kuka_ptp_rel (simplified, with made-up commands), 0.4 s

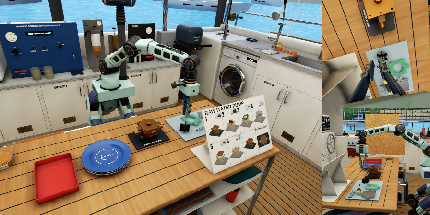R joints -11 51 27 51 -21 82 -58, 625 252 156, 0 1 -100, -100 0 0, 16. Torso joints 237. Base. Camera 1411 -348 745, -75 43 -50, 47 88 5

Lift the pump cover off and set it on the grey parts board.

PTP_REL {A1 -0.14, A2 0.14, A3 -0.04, A4 -0.33, A5 -0.04, A6 0.19, A7 0.01}
SET_base({forward -3.9, left -48.9, turn_left 0.00})
